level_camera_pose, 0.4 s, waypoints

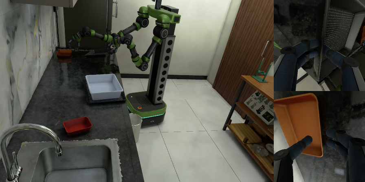R -597 762 2093, -34 94 -6, 93 34 15, 28, tips 0 -23 146, 12 22 147, -12 22 146. L -185 683 1876, -48 86 15, -83 -50 25, 0, tips 0 8 144, 12 -8 145, -12 -8 145. Base. Camera 1709, 6 50 86, 99 -11 0
R351690773466594494593534515028t500500500i500500500m500500500 L454671719452586515417450525000t500500500i500500500m500500500 B500500500

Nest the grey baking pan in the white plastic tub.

R347703771466594494592535516019t500505500i500495500m500496501 L454670719451586515418449525000t500478486i500517492m500515493
